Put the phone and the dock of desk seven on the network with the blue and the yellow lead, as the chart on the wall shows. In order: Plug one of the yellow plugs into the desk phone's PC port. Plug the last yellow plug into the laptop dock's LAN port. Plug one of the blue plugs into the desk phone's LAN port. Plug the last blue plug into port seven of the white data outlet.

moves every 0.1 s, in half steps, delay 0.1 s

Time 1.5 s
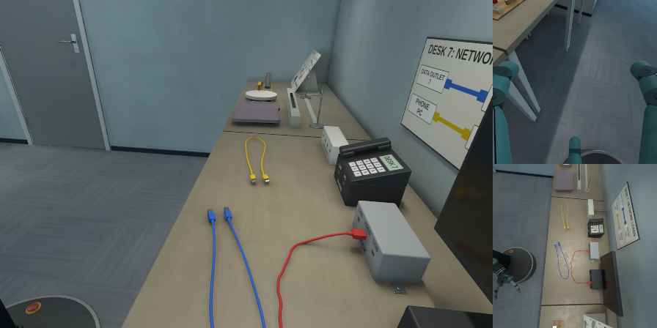C527 R393584294505554416405529513148t500416653i573542653m427542653e327523375

hold
R516496501500496498500t500506500i495497500m505497500
R540490502501488496500t500512500i490494500m510494500
R571484505503480497500t500511500i490494500m510494500
R596478512505472495500t500508500i491495500m509495500
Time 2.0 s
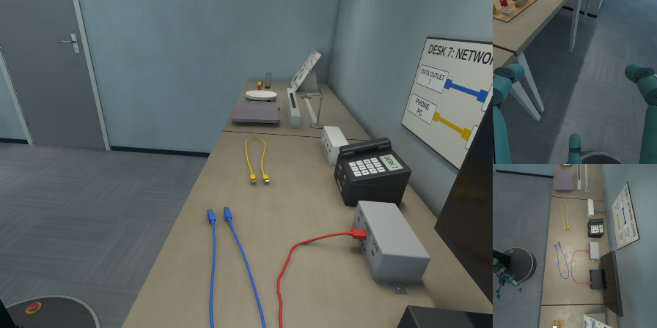C527 R399583294510554417405530508133t500425653i565537653m435537653e328523375

R613472518505468495500t500506500i491495500m509495500
R615470524505464497500t500505500i491495500m509495500
R616470531506464499500t500506500i491495500m509495500
R609470535508466502500t500507500i491495500m509495500
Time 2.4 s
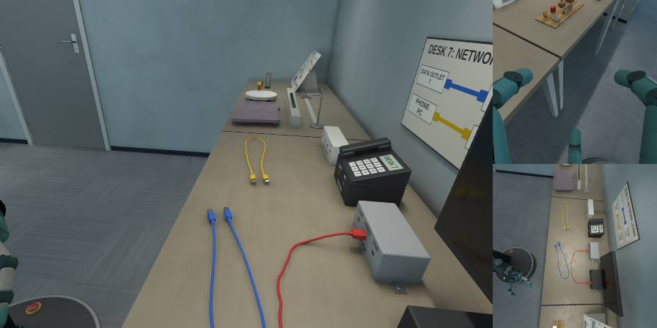C527 R422577298530557423406532487111t500434653i554531653m446531653e334524370

R608470541507466508500t500508500i490494500m510494500
R608470548507466514500t500508500i490494500m510494500
R609470554510468522500t500508500i490494500m510494500
R606470561509472535500t500508500i490494500m510494500
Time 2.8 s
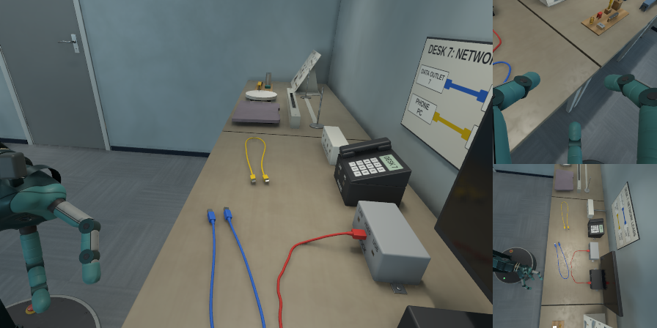C527 R445572307543563435410527466086t500443653i542524653m458524653e343525365

R590468558507480544500t500508500i489494500m511494500
R562466546505496552500t500510500i489494500m511494500
R532462533502514556500t500512500i489493500m511493500
R505454524497530551500t500512500i490494500m510494500
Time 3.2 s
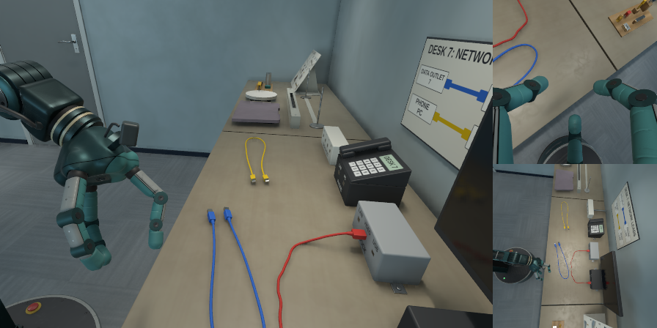C527 R460566318526577441409499459059t500455653i529517653m471517653e362522360

R486444517493540543500t500513499i494497499m506497499
R474436517488548536500t500513499i496498499m504498499
R469426522486552530500t500503499i495497498m505497498
R465422529483554521500t500510496i483490492m517490492
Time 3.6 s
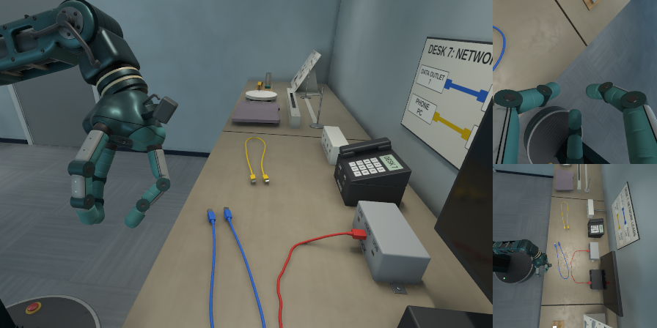C527 R457554322485575435405470487036t500471652i522512652m478512652e381515362

R467424532485552515500t500503500i500500501m500500501
R473438531486544509500
R481456523489530506500t500500502
R489478512493516503500
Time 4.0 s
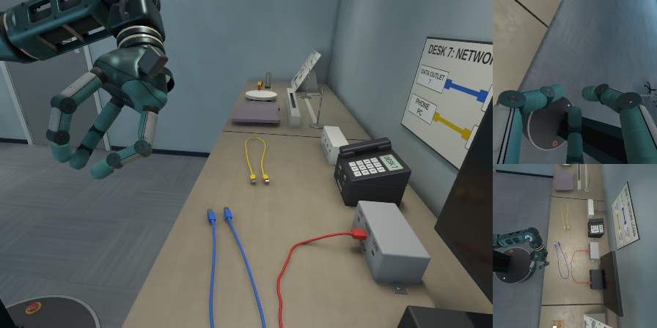C527 R450539329457566438410463522029t500475652i519511652m481511652e393508366

Ri501501500m499501500
hold
hold
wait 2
B503500504
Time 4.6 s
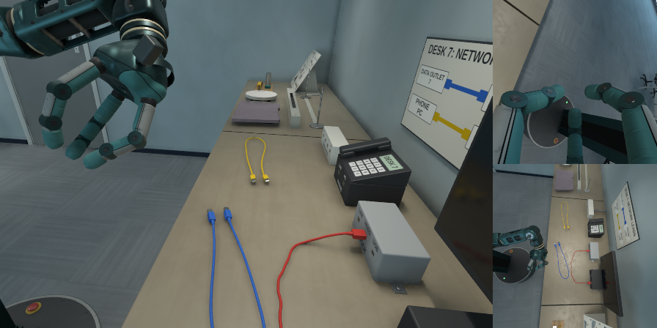C527 R449537329454564439411462527031t500476652i520512653m480512653e395507367

B510500514
B519500527
R506502501 B528501539
R510504502 B535502549
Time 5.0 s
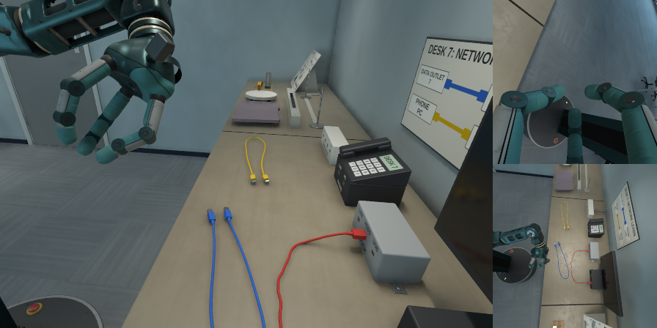C527 R453537333457565437410463524031t500476652i520512653m480512653e399507369

B542502559
R505502505 B548503566
B553504573
B556504578
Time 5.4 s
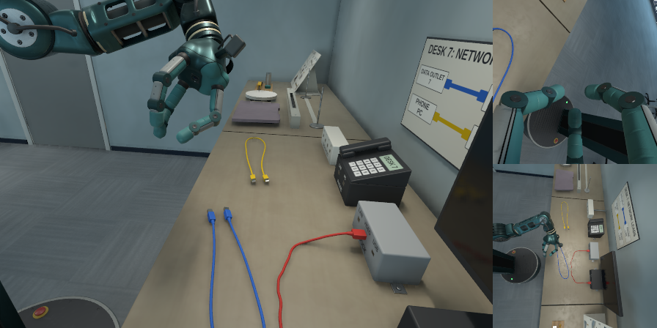C527 R474537354467564431408462509031t500476652i520512653m480512653e414507380

B558504580
B560505582
B559505582
R500500502500498500500 B557504579
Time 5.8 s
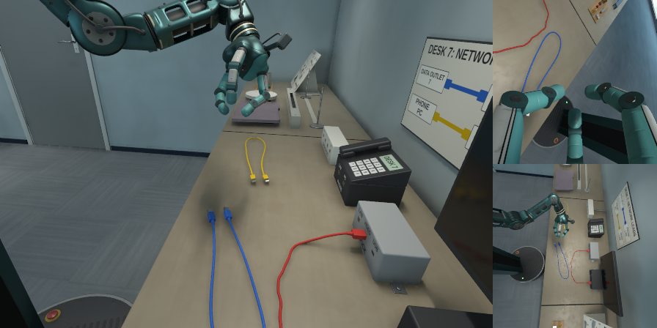C527 R497537388484564425408462487031t500476652i520512653m480512653e433507400

B554504574
R496498499500500500500 B550504569
B545503561
B538502551
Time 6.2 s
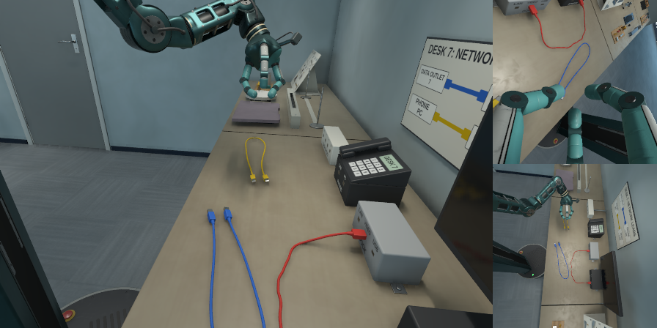C527 R512538426501564423414462467031t500476652i520512653m480512653e445507422

B530502541
B522501531
R495498495 B514501518
hold
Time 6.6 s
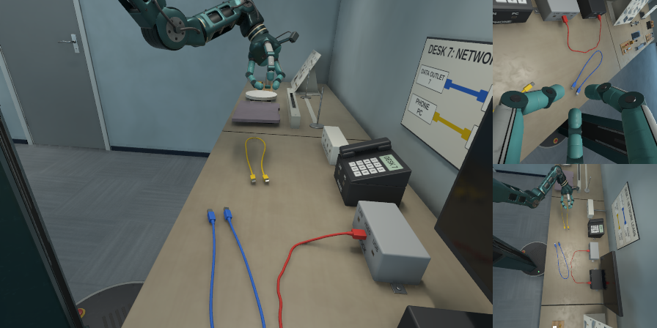C527 R516538448510564424418462457031t500476652i520512653m480512653e451507437

R499498494
hold
hold
hold
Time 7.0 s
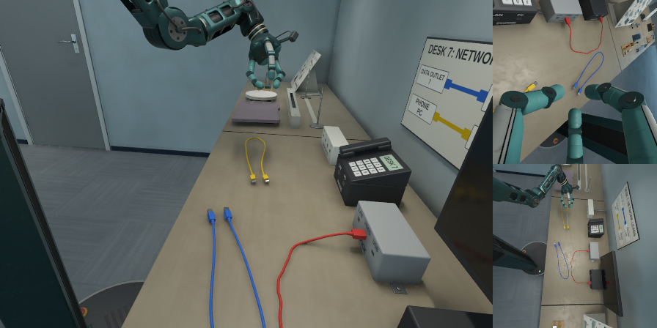C527 R516537449511564424419462456031t500476652i520512653m480512653e452507438

hold
hold
hold
hold
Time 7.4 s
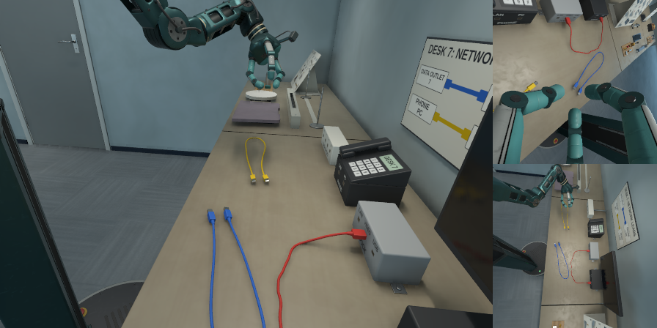C527 R516537450511564424419462455031t500476652i520512653m480512653e452507438

hold
R500506500e500506500
R500516500e500516500
R500528500e500528500
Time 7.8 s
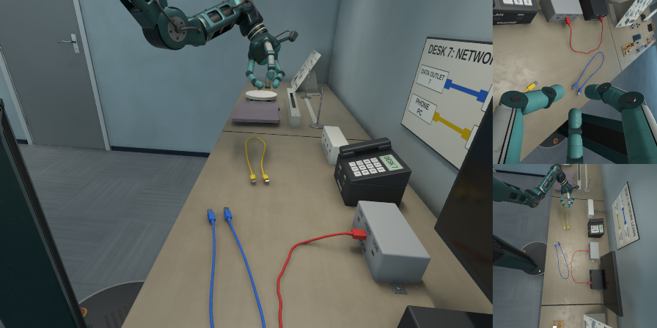C527 R516538450512564424419462455031t500476652i520512653m480512653e452507438

R500536500e500538500
R500546500e500544500
R500554500e500546500
R500552500e500546500
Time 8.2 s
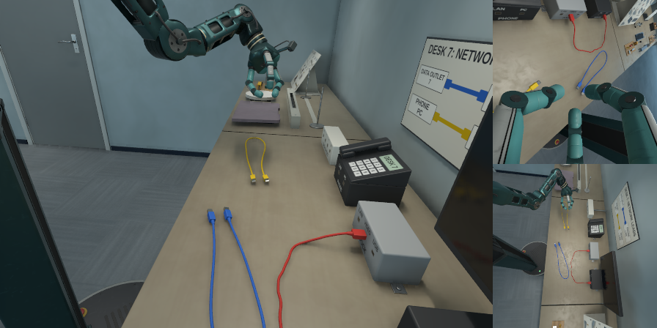C527 R516545450512564424419462455031t500476652i520512653m480512653e452514438

R500550500e500546500
R500546500e500544500
R500542500e500542500
R500540500e500542500
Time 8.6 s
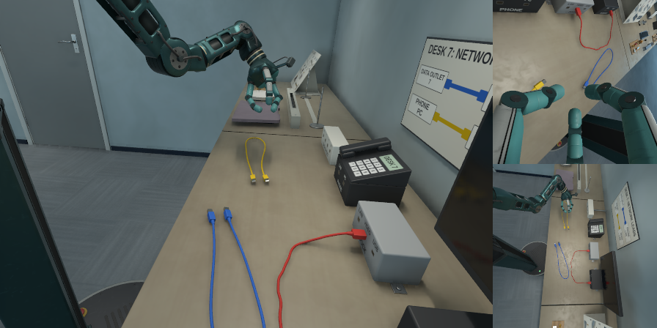C527 R516556450511564424419462456031t500476652i520512653m480512653e451524438

R500540500e500542500
R500542500e500542500
R500542500e500542500
R500540500e500542500
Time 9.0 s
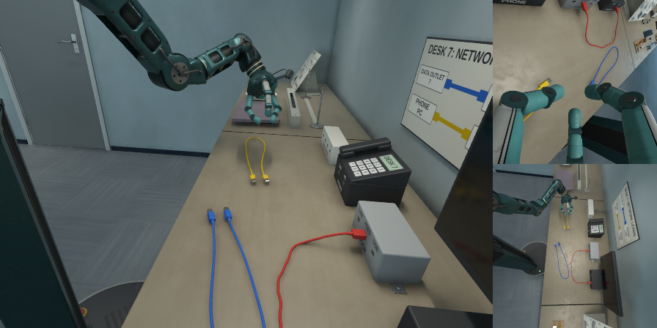C527 R516565450512564424419462455031t500476652i520512653m480512653e451532438

R500540500e500542500
R500542500e500542500
R500540500e500542500
R500540500e500542500
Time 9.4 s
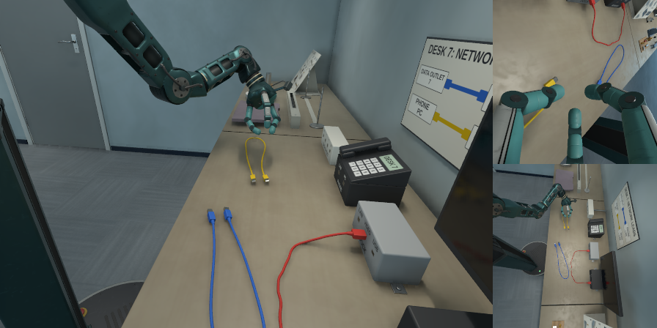C527 R516573450512564424419462455031t500476652i520512653m480512653e451541438

R500542500e500542500
R500542500e500542500
R500542500e500542500
R500540500e500542500
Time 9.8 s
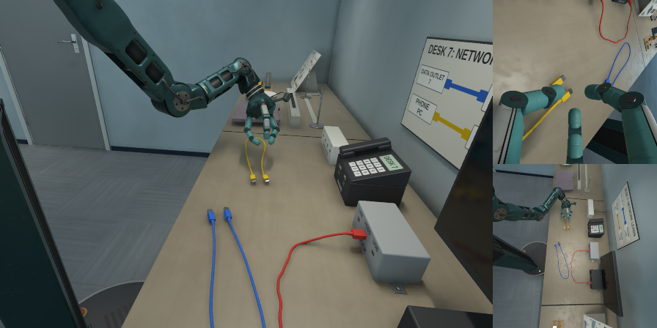C527 R516582450512564424419462455031t500476652i520512653m480512653e451550438

R500542500e500542500
R500538500e502542500
R500528500e502540502
R502516500e502526502
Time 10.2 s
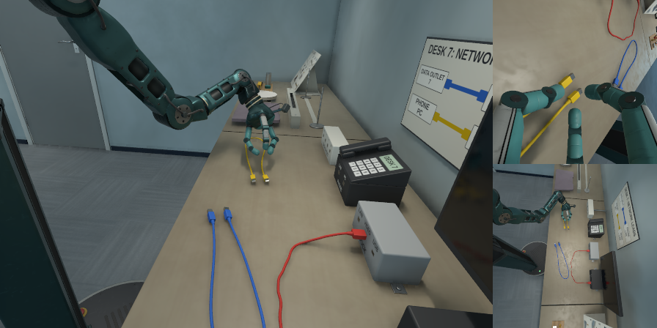C527 R516590450511564424419462455031t500476652i520512653m480512653e451559438

R500506500
hold
hold
hold
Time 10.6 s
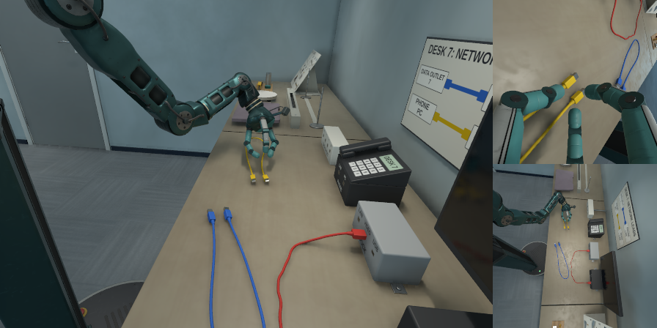C527 R516592450512564424419462455031t500476652i520512653m480512653e452562438

R501514484
R503528466
R504536452
R506538452
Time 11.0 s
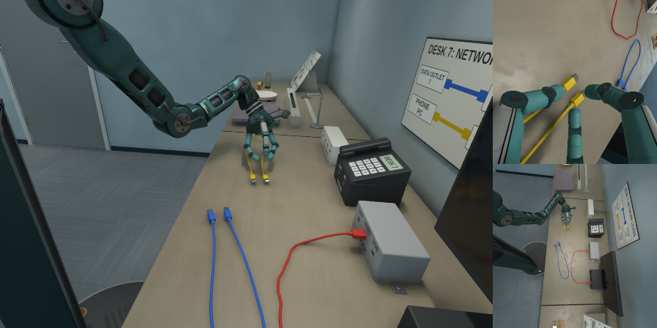C527 R517595446511564424419462455031t500476652i520512653m480512653e451563435

R504538464
R503536478
R500534490
R501528496t500502500i497498500m503498500
